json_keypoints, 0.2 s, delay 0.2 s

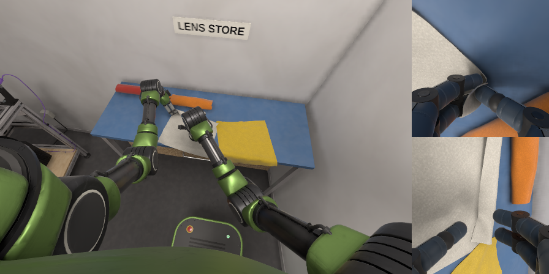R 586 121 904, 71 0 -71, 71 -1 71, 29, tips 0 -24 145, 12 22 146, -12 23 147. L 693 295 862, 0 -38 -93, 87 46 -19, 0, tips 0 2 142, 12 -7 146, -12 -7 146. Base. Camera 102 13 1630, 51 9 -86, 17 -99 0
{"right": {"points": [500.8, 121.3, 988.8, 568.3, 121.1, 886.6, 603.0, 120.8, 921.3], "thumb": [0.0, -23.6, 145.2], "index": [11.5, 22.2, 146.3], "middle": [-11.5, 22.8, 146.6]}, "left": {"points": [693.0, 340.4, 973.2, 701.6, 300.0, 860.1, 684.3, 290.8, 863.8], "thumb": [0.0, 2.5, 141.8], "index": [11.5, -6.5, 145.6], "middle": [-11.5, -7.1, 146.2]}, "base": [0.0, 0.0, 0.000]}

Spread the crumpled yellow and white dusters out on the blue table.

{"right": {"points": [514.1, 119.0, 985.5, 578.5, 119.2, 881.7, 611.8, 116.9, 912.3], "thumb": [0.0, -20.6, 144.2], "index": [11.5, 19.2, 145.3], "middle": [-11.5, 19.8, 145.6]}, "left": {"points": [693.0, 340.3, 973.2, 701.6, 299.9, 860.1, 684.2, 290.7, 863.8], "thumb": [0.0, -7.2, 136.7], "index": [11.5, 4.6, 140.1], "middle": [-11.5, 4.9, 140.4]}, "base": [-0.2, 0.1, 0.000]}
